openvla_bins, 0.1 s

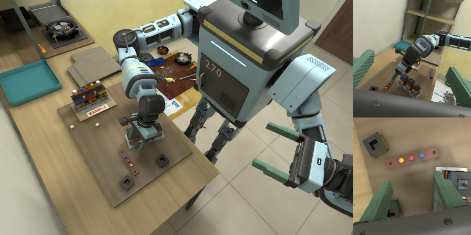R -164 102 824, -38 70 60, -60 -68 42, 62. L 211 64 480, -86 -42 28, 51 -66 55, 110. Base. Camera 1709, 10 -58 -81

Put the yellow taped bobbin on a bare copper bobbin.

124 145 123 129 123 122 152 128 128 128 128 128 128 255 128 128 128
